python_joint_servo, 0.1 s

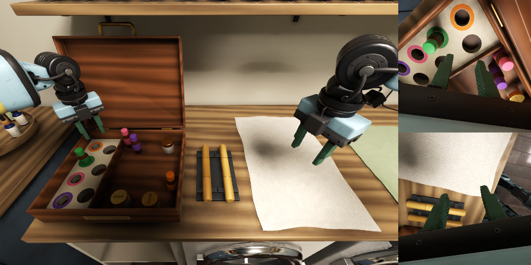R joints 138 53 -112 115 -72 86 -58, 422 -259 197, 0 0 -100, -90 -43 0, 50. L joints 120 46 -106 78 -79 85 -109, 563 343 131, -1 -1 -100, 66 -75 0, 36. Torso joints 474. Base. Head 0 42. Camera 151 0 500, 74 0 -67, 0 -100 0
right.servo_j([2.415, 0.930, -1.950, 2.007, -1.258, 1.502, -1.006])
right.gripper.move(0.050)
left.servo_j([2.098, 0.809, -1.855, 1.365, -1.387, 1.487, -1.901])
left.gripper.move(0.036)
torso.move(0.474)
base.move(0.000, 0.000, 0.000)
head.move(0.000, 0.733)

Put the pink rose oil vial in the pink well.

right.servo_j([2.415, 0.931, -1.950, 2.007, -1.258, 1.502, -1.007])
left.servo_j([2.063, 0.670, -1.835, 1.222, -1.376, 1.486, -1.903])
head.move(0.000, 0.732)
